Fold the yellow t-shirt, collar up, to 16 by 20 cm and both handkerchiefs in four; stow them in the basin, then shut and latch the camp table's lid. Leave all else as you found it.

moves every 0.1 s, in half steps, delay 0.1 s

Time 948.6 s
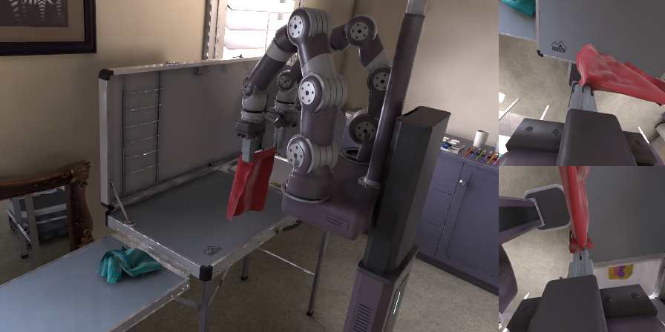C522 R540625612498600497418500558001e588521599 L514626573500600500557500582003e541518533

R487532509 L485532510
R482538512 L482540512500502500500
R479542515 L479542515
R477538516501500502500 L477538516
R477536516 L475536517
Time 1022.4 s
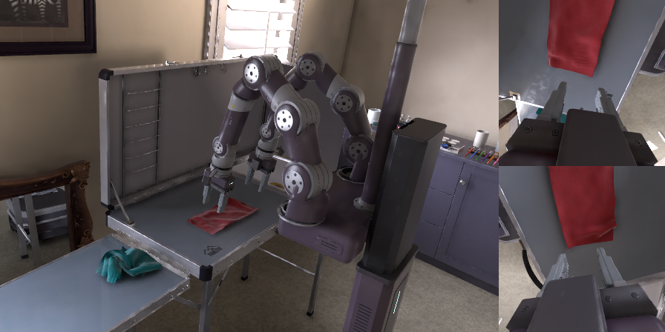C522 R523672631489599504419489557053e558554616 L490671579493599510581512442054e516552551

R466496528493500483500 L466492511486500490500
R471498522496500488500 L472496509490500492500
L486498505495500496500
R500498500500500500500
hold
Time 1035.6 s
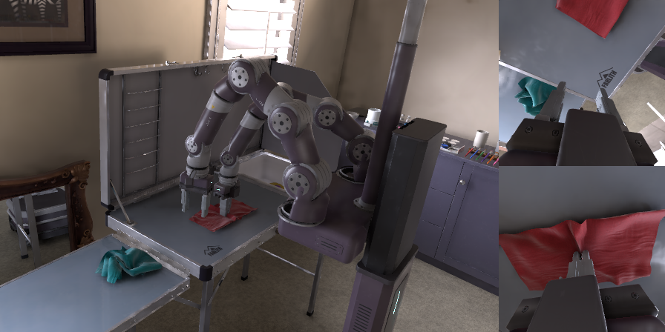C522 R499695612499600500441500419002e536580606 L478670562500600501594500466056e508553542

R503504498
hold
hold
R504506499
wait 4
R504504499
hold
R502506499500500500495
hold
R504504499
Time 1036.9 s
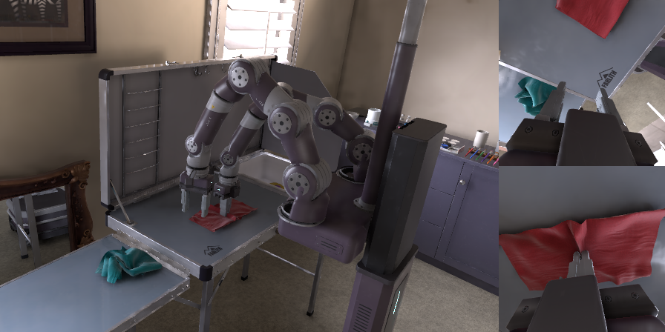C522 R499695612500600500441500419002e536580606 L478670562500600501594500466056e508553542

hold
hold
hold
R504496499
R504484499499500498500
R500470500
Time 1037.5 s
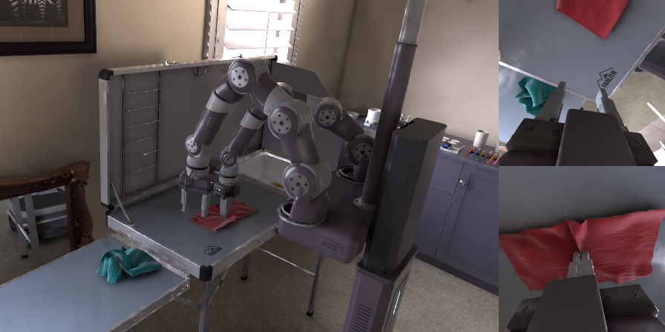C522 R499695612500600500441500419002e537579606 L477670562500600501594500466056e508553542

R500460500
R503458501
R503460501
R500466500500502500500
R502474499
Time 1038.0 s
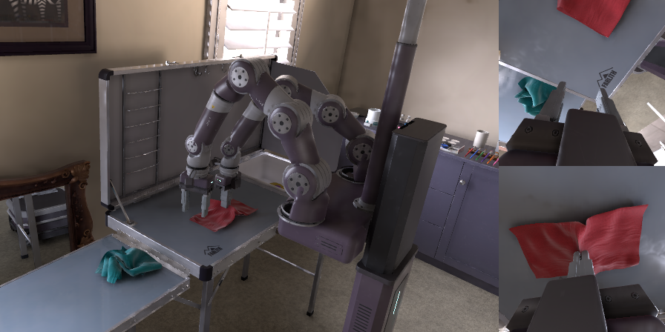C522 R499685612500600500441500419002e540571605 L478670562500600501594500466056e508552542

R503486501
R503494501
hold
hold
R502492499
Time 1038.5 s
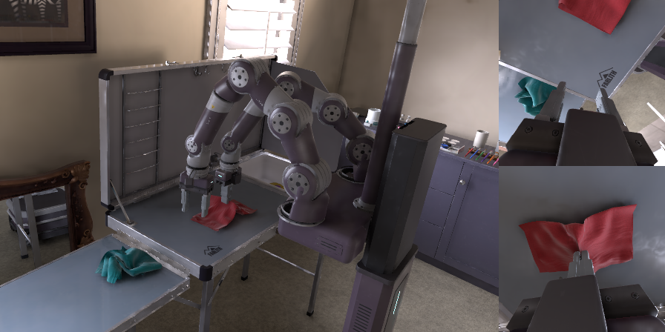C522 R499682612500600500441500420002e541570605 L477670562500600501594500466056e508553542

R500484500
R500476500
R501470502
R503474501
R502480499
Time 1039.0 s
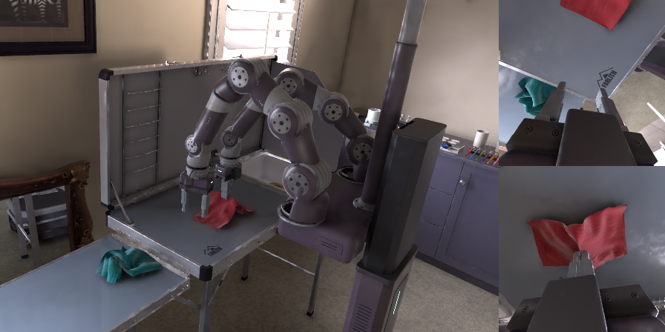C522 R499676612500600500441500420002e543566605 L478670562500600501594500466056e508552542

R502490499
hold
R503498501
hold
R503502501
R503524501
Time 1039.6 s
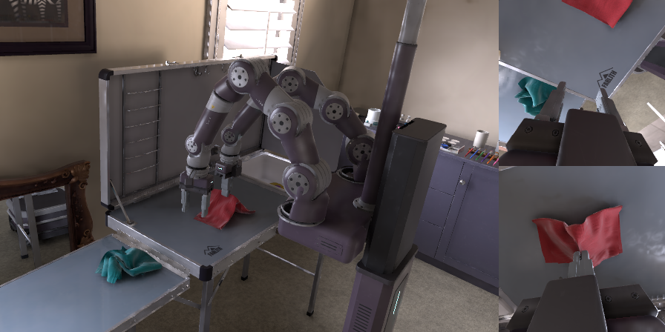C522 R499675612500600500441500420002e543566605 L478670562500600501594500466056e508553542

R501548502 L501498502498502501500
R502564503 L499498503
R502568503501498502500 L499498506500504500503
R502556503 L501498509500504500500
R504534502501500502524 L502498511500504500500
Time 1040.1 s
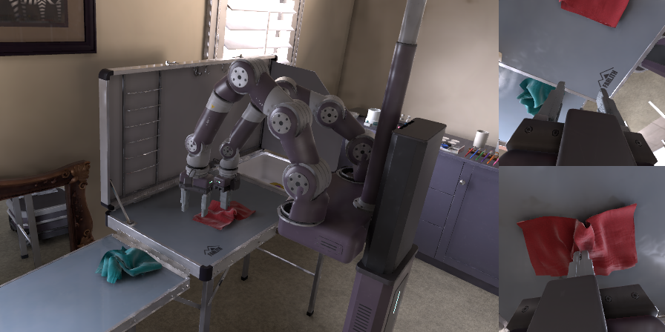C522 R499691613501600500441500419002e538577606 L477670564500600500593500463059e508553543

R503512501501504502500 L502500513500504500500
R503492501501506502522 L502502518500506500504
R503462501500514500500 L507504524500506500500
R502436503500524500505 L512506531500506500500
R505446504500530500500 L512506531500506500500
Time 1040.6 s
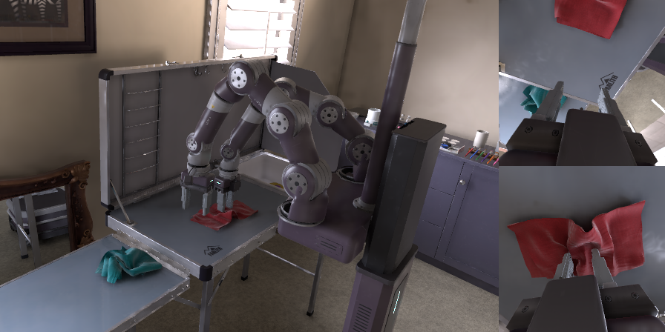C522 R499685613500600500433500426040e540572606 L478671569500600499591499459063e508555547

R505472504499532498503 L512506528
R505488504497532499500 L511506526503504501500
R503490505498532501503 L509506528503504501504
R506492505500532500500 L511506526502504499500
R509492506499532498504 L513504525502504499500
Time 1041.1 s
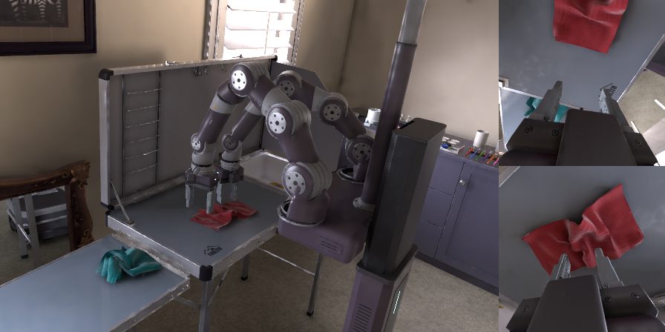C522 R500681615500600499414499450046e542569607 L481673577501600500589499455067e509557552

R509494506497532499500 L511504524502504499500
R507494507497532499503 L510506525503504501500
R508494509498532501500 L510506525503504501500
R508494509500532500503 L511506524503504498503
R511494509499532498500 L511504524503504498500
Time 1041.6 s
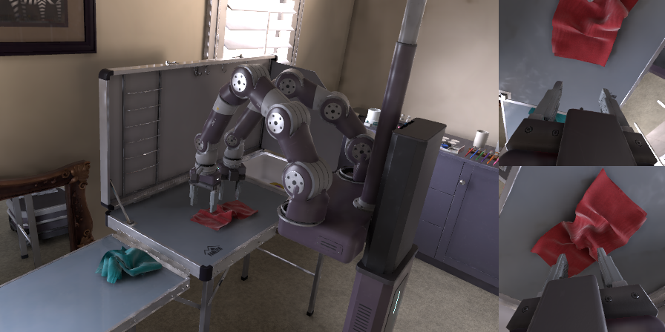C522 R502680617499600497402499478056e543568609 L483675584502600502587499452067e510559556

R511496509497532499504 L511504524502504499500
R512496511498532501500 L511506524502504499500
R511496512500532500503 L510506522503504501500
R511496512499532498500 L509506520503504501500
R513496513497532499503 L511506519502504499500
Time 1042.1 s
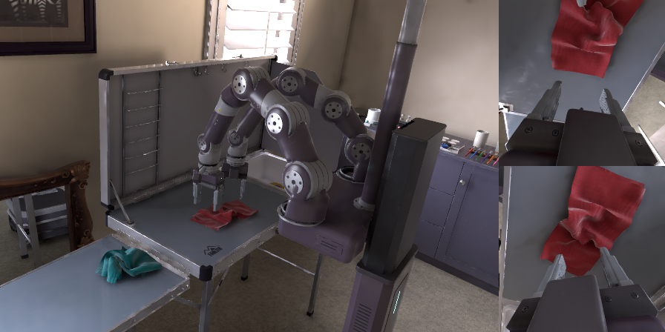C522 R505679620499600496400499509063e545566611 L486677590502600503586500448070e511561559

R513496515498532501500 L511504519502504499503
R513496515500532500504 L511504519502504499500
R515498514500532500500 L510506518502504499500
R515498514497532499503 L510506518503504501500
R516498516497532499500 L510504518503504501500
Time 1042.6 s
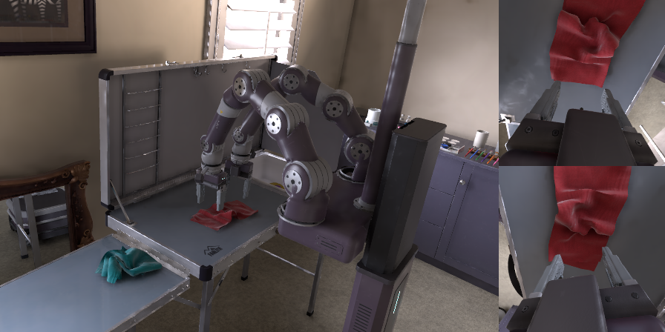C522 R508679624497600495408499539073e547565614 L488679595503600504584500445073e512564562

R516498516500530500500 L510504515502504499500
R513498513500526500500 L510504510502504499503
R511498509500520500500 L507502507
R506498505500510500500
hold
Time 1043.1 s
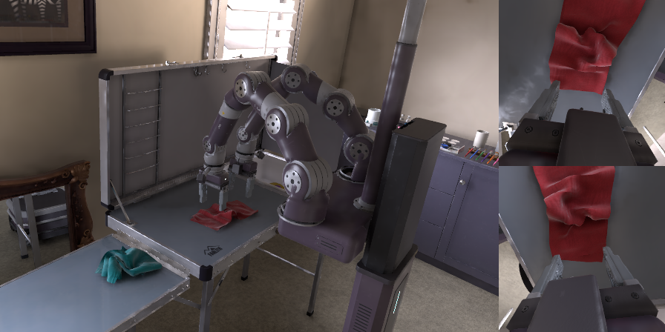C522 R511679627496600495418500557073e549564616 L490680598504600505582500443076e512565564

R502498499500500500500
hold
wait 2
R501514497500500500503 L500514500500502500500
R500530493500500500505 L498532501500502500503
R500546490502500499500 L497548502
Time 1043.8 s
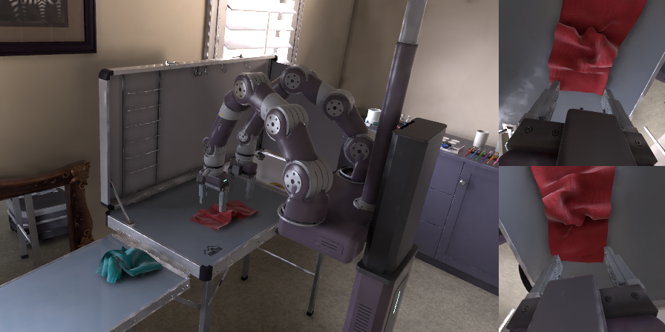C522 R511682627496600495418500557078e547567617 L490684598504600505582499442078e511568565

R500554490 L497556502499500503500
R502550489 L497550502
R503536491 L498536501
R503518493 L499520498
hold
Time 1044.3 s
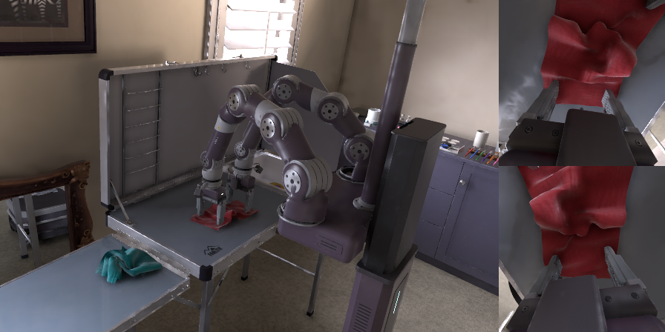C522 R510694625497600495418500557078e543575617 L489695599503600504582500442079e508577569

R502500499 L502498499
hold
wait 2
L502500499
R502500499
R502502499 L502502499
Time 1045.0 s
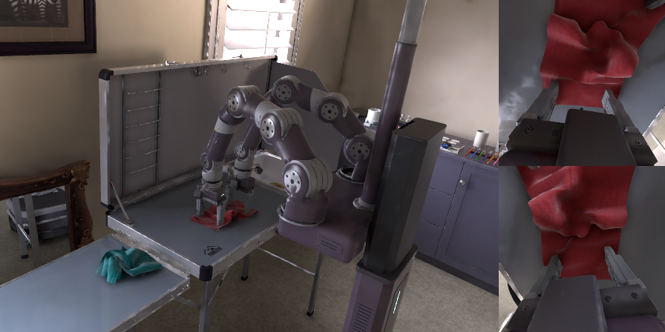C522 R510694625497600495418500557078e543575617 L489696599503600505582500442079e508577569

R502502499
R502502499 L502502499
R502502499 L502502499
hold
hold
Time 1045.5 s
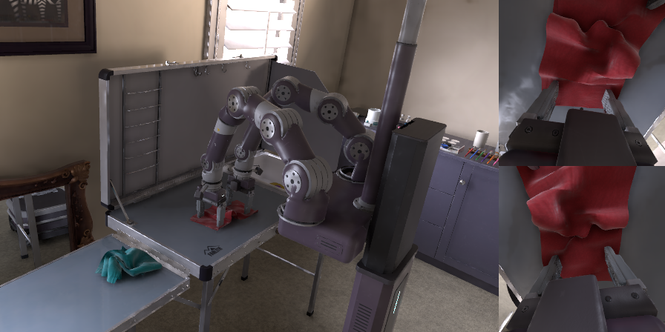C522 R511695625497600495418500557078e542576617 L489697599503600505582500442079e508578569

hold
R502500499 L502500499
hold
R502502503 L499500496
R506504508 L496502491
R511504512 L494502487
R513504515 L493502486
R511504516 L493502486
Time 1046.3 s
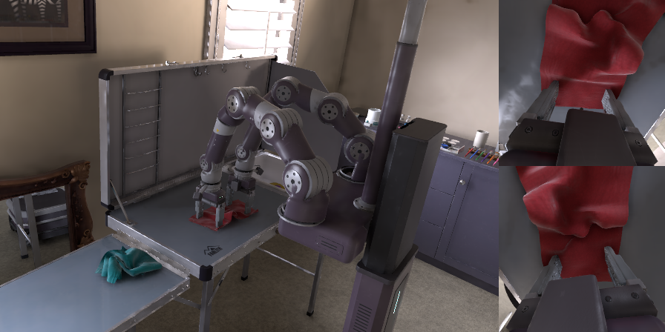C522 R512695627496600496418500557078e543576619 L488697597503600505582500442079e507578568

R511504516 L493502486
R513504515 L493502486
R513504515 L493502486
R513502515 L493502483
R513504515 L493502483
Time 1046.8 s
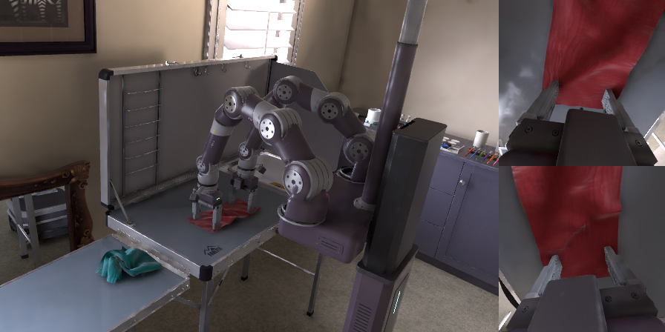C522 R514695631496600495418500557078e545576622 L485697593503600505581501442079e505577566

R513504515 L494502485
R513502515 L494504485
R511502512 L495504486
hold
hold
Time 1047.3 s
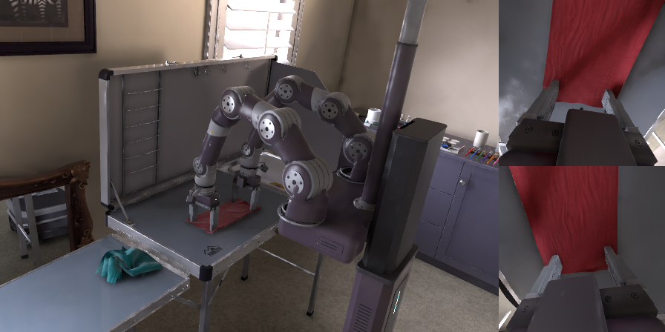C522 R516695635496600495418500557078e546576624 L483697590503600505582501442079e503577564

hold
R504480499502498499503 L501480494
R503458501501496497505 L500456493497500499497
R499450498502488499500 L497444492
R501456497502480499500 L499448488498498501500
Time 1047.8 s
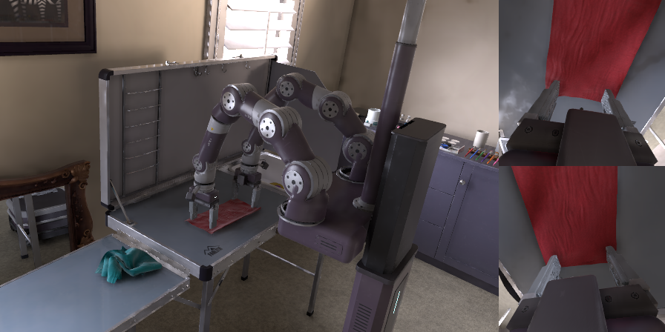C522 R516690635497600496417500555083e548570623 L483691590503600504582500442076e505571562

R498466494502472499500 L497458485498496501500
R493474490502468499500 L495468482497494499494
R491480487502468499500 L494474477496494501500
R490482485502468499503 L493476473497494502496
R489484481502468499500 L496480469498494501500
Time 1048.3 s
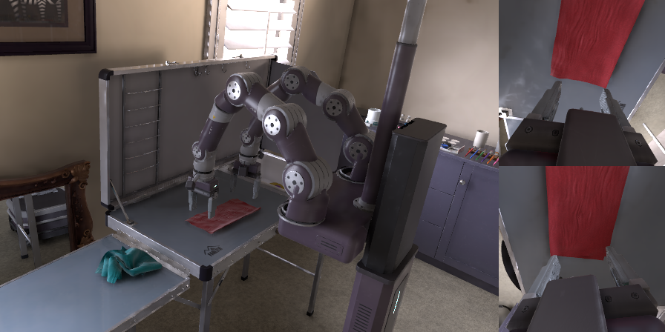C522 R515682633499600497405500531083e549566619 L481681585502600502584500446066e507564557

R488484479503468501500 L496482469498494501496
R486488480503468501500 L494484470498494501500
R485490479502466499500 L496484469496494501496
R485492479502466499500 L495482472496494501500
R486494480502468499503 L496482473498494501496
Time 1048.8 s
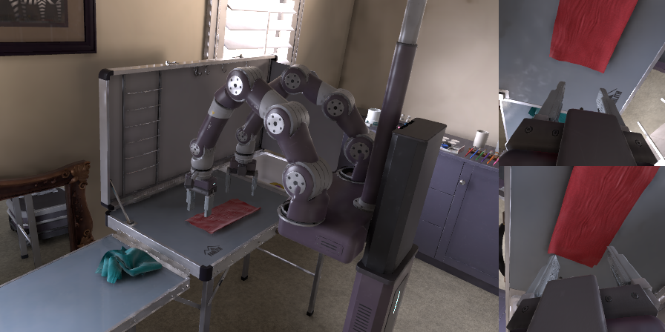C522 R511679627501600499400501499086e548565614 L480677577501600500587499451058e507559552

R489498481500468500500 L499482477498494501500
R489498481500468500500 L498480480498494501495
R490498482500468500500 L499480481
R489500484500468500500 L500480483500498500495
R489500484500468500500 L500480483500498500500
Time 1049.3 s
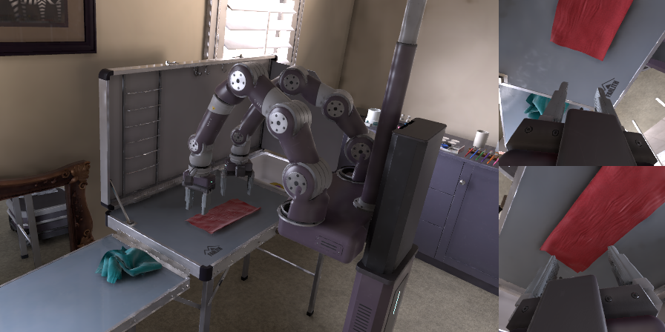C522 R507678622501600500405501469089e546566611 L478672571500600500589500455044e509555547

R490500482498468501500 L500478483498496501496
R489498481498466501500 L500478483
R488498482501466502503 L501480484500498500495
R489500484501468502500 L501482484500496500500
R490502482498468501500 L500480486499496498496
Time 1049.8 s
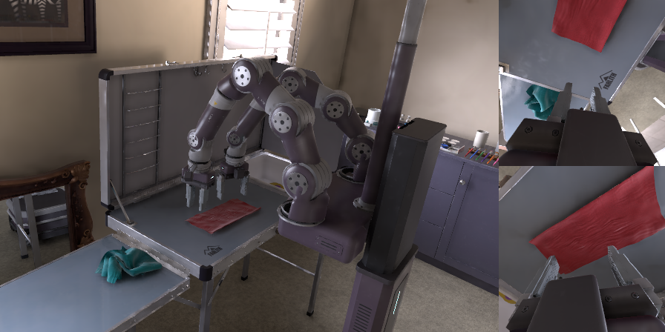C522 R504678618501600501419501441092e544567608 L478667567500600500590500457035e511551543

R489500481497468499500 L501480487
R488500482500470500500 L502482489500498500497
R490500485500474500500 L503484491
R495500489500480500500 L503488493500498500500
R498500494498490501500 L502492496
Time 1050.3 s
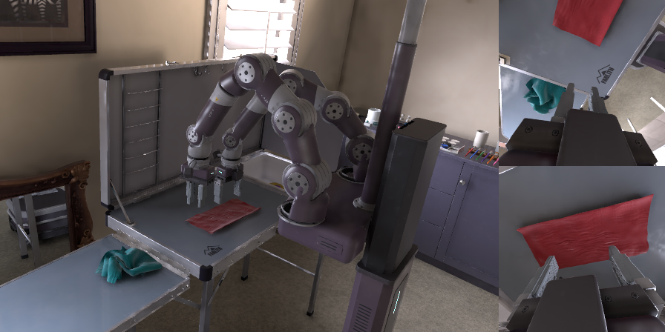C522 R500679613501600501439501421092e543568605 L478662564500600500591500459028e513549541

L502496499
R503500501500500500500
hold
hold
R501526497
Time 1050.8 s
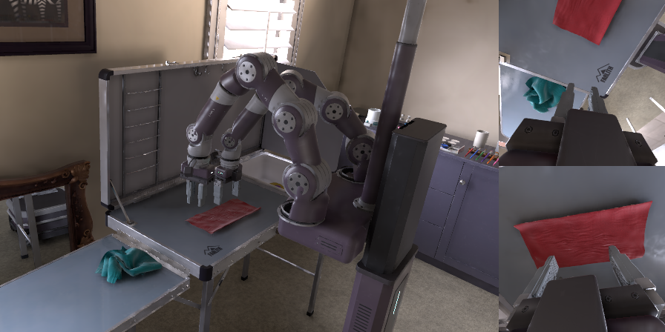C522 R500679613501600500441501419092e542568605 L478662563501600500592499460028e513548540

R499554496499502503494
R498564494
R497558495499502503500
R501536497
R502512499
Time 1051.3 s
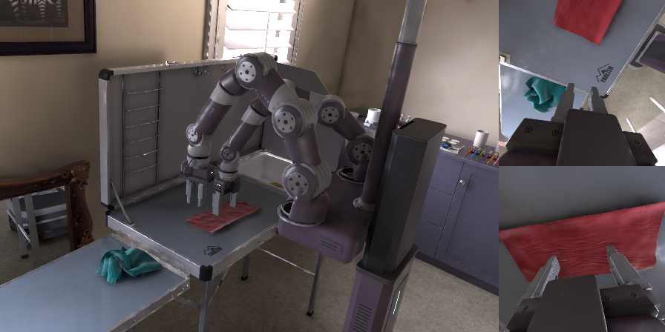C522 R499693612500600500440500420086e537579605 L478662563501600500592499460028e513548540

hold
hold
hold
hold
R502500499
R502502499
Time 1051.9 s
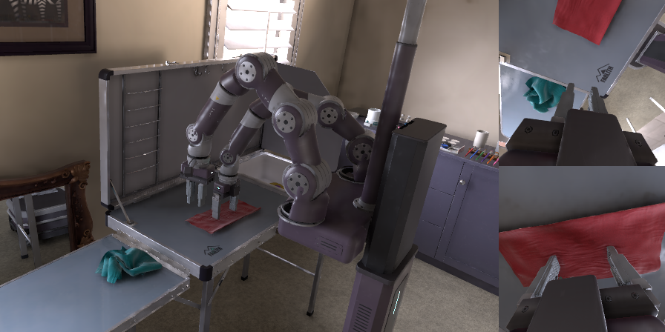C522 R499694612500600500440500420086e537579605 L478662563501600500592499460028e513548540

R503506501
R503506501
R502506499
R502506499
R503506501
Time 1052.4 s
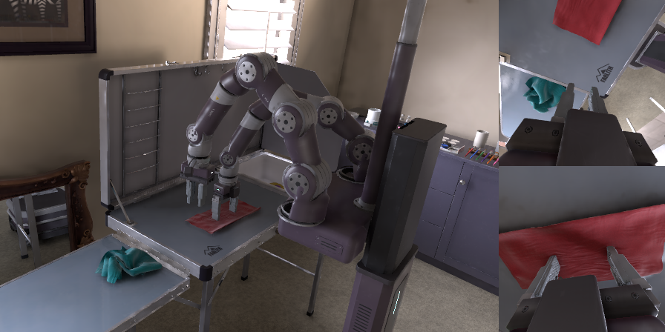C522 R499695612500600500440500420086e537580606 L478662563500600500592499460028e513548540

hold
hold
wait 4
R503506501500500500490
R503506501500500500490
R503506501500500500490
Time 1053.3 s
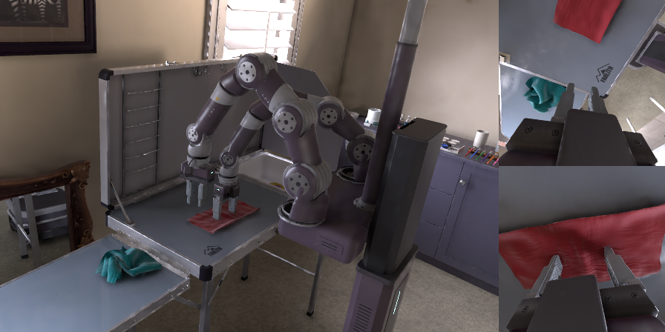C522 R499695612500600500440500420077e537580606 L478662563500600500592499460028e513549541

R503506501500500500490
R503506501500500500490
hold
R504504499500500500490
R503506501500500500490
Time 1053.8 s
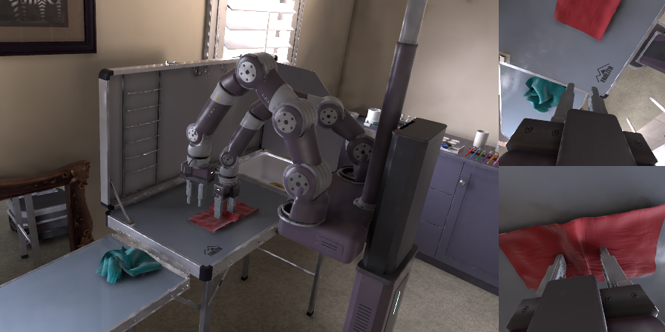C522 R499695612499600500440500420052e537580606 L478662563500600500592499460028e513549540

R502506499500500500490
hold
hold
R504506499
R504504499500500500490
R504506499500500500490
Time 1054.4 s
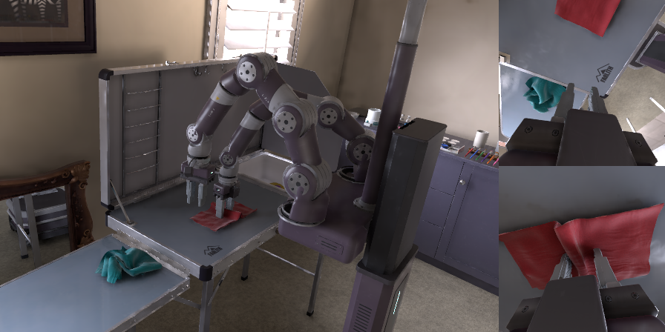C522 R499695612499600500440500420032e537580606 L478662563500600500592499460028e513548540

R504506499500500500490
hold
R503506501500500500497
hold
R503504501500500500490
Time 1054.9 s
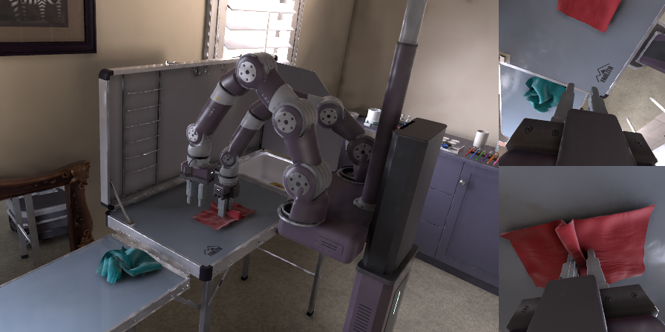C522 R499695612499600500439500420020e537580606 L478662563500600500592499460028e513548540

R503506501500500500490
R504506499500500500493
R504506499500500500493
R504504499500500500495
R504506499500500500495
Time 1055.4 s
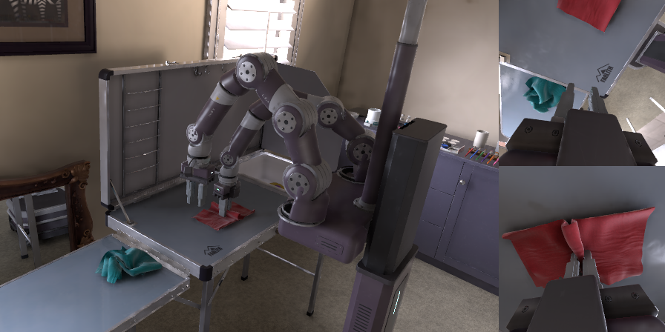C522 R499695612499600500439500420009e537580605 L478662563500600500592499460028e513548540

hold
hold
hold
hold
hold
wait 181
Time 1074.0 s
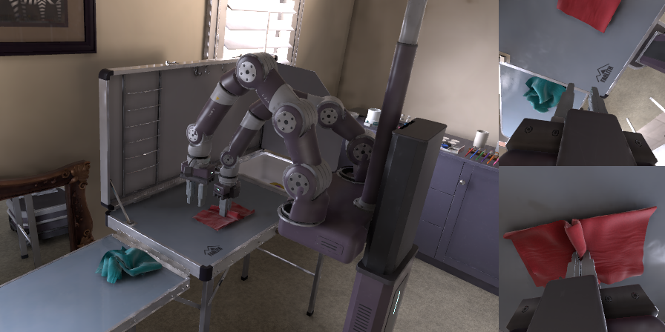C522 R499695612499600500439500420006e537580606 L478662563500600500592499460028e513548540

hold
hold
hold
hold
hold
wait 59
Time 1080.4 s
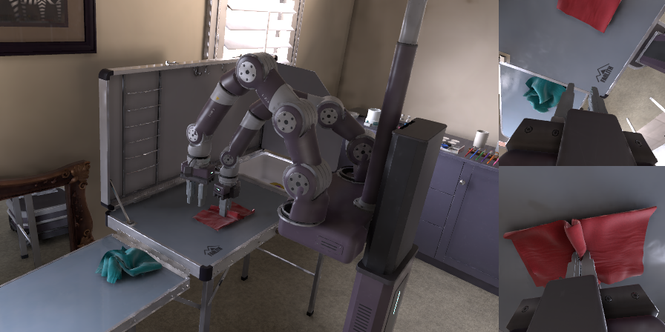C522 R499695612499600500439500420006e537580606 L478662563500600500592499460028e513548540

hold
hold
hold
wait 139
R503492501
R503478501
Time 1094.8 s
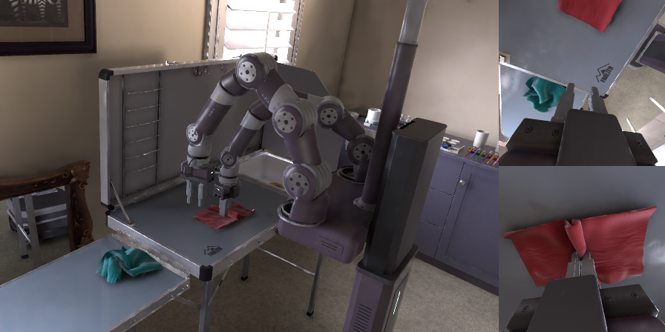C522 R499695612499600500439500420006e537580605 L478662563501600500592499460028e513549540

R502458499499500498500
R502446499
R502442499
R503442501
R500444500
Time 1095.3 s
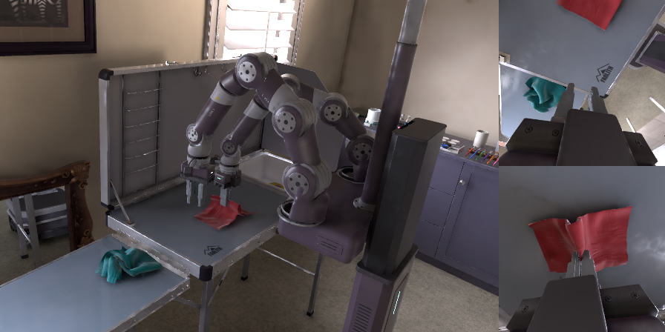C522 R499681612499600500439500420006e542570605 L478662563501600500592499460028e513548540

R500442500
R502442499
R503442501
R503444501
R500446500
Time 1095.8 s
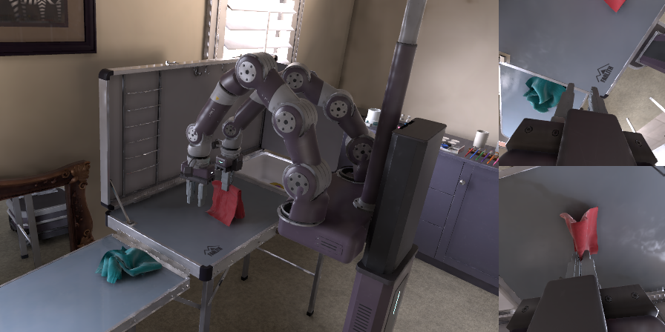C522 R499666612500600500439500420006e548560604 L478662563501600500592499460028e513548540

R500454500
R503466501501500497500
R503480501
hold
hold
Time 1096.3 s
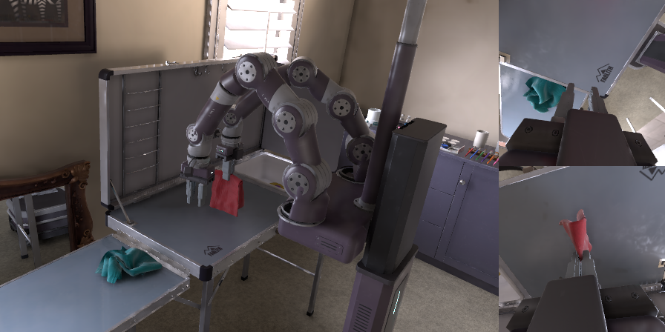C522 R499658612501600500439501420006e551557603 L478662563501600500592499460028e513548540

hold
hold
hold
hold
hold
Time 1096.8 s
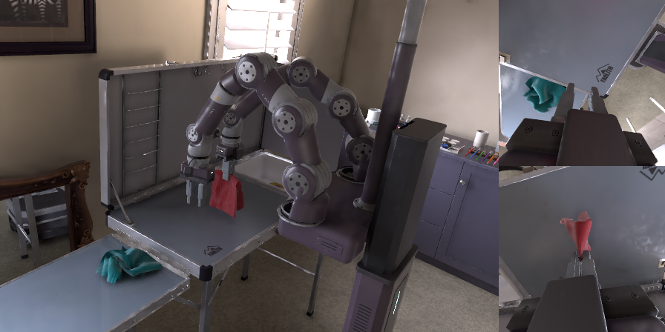C522 R499659612501600500439501420006e551557603 L478662563501600500592499460028e513548540

hold
hold
R502498499
hold
hold
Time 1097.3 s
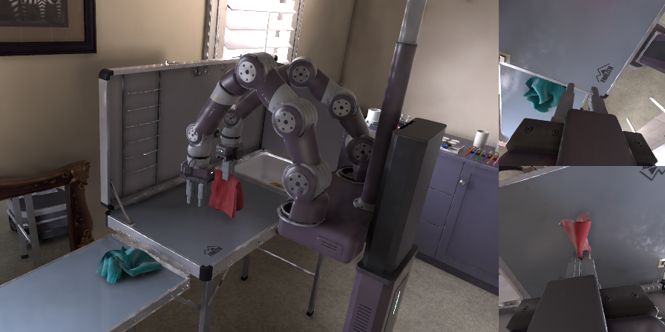C522 R499658612501600500439501420006e551557603 L478662563501600500592499460028e513548540

hold
hold
hold
hold
hold
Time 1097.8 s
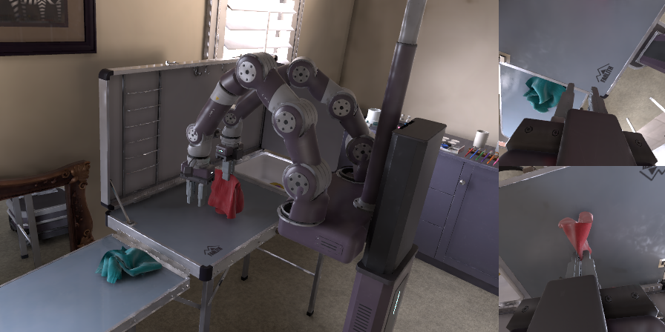C522 R499658612501600500439501421006e550557603 L478662563501600500592499460028e513548540

hold
R503498501498500501500
hold
hold
hold
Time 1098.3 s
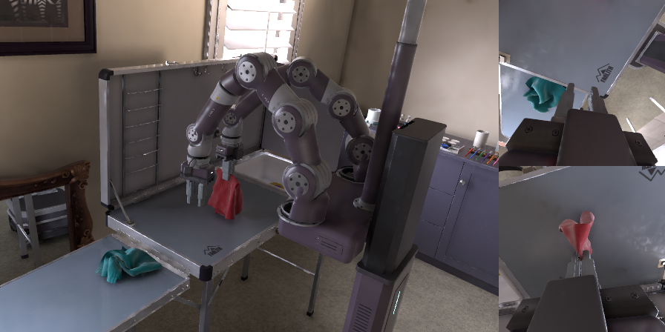C522 R499658612501600499439500420006e551557603 L478662563501600500592499460028e513548540

hold
hold
hold
hold
hold
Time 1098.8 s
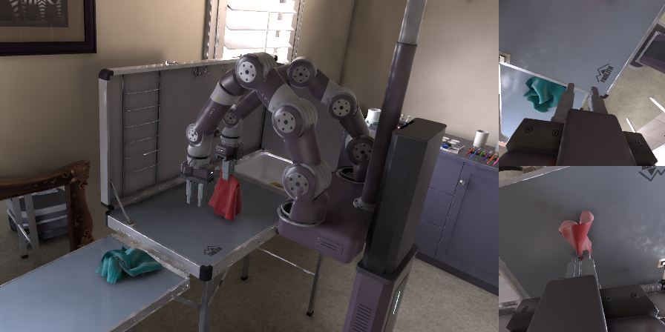C522 R499658612501600499439500420006e551557603 L478662563501600500592499460028e513548540

hold
hold
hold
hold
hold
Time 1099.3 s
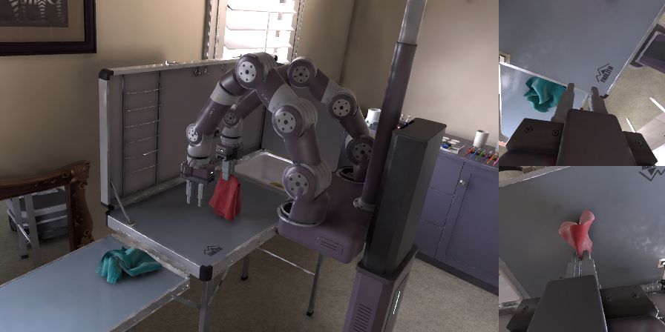C522 R499658612501600499439500420006e551557603 L478662563501600500592499460028e513548540

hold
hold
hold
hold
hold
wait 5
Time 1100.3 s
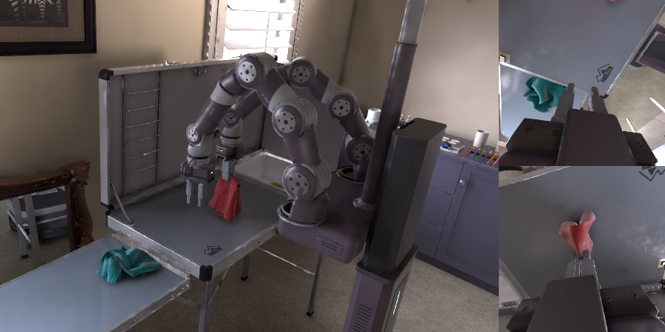C522 R499658612501600499439500420006e551557603 L478662563501600500592499460028e513548540

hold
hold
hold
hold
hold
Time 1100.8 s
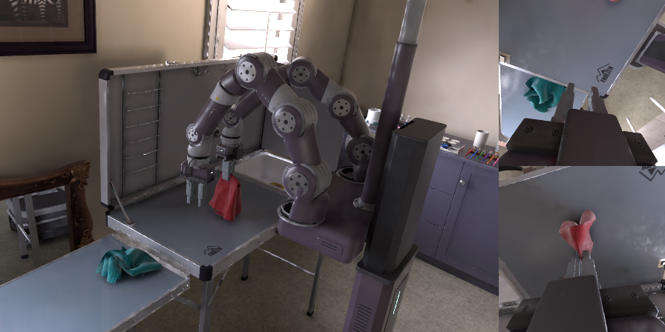C522 R499658612501600499439500420006e551557603 L478662563501600500592499460028e513548540

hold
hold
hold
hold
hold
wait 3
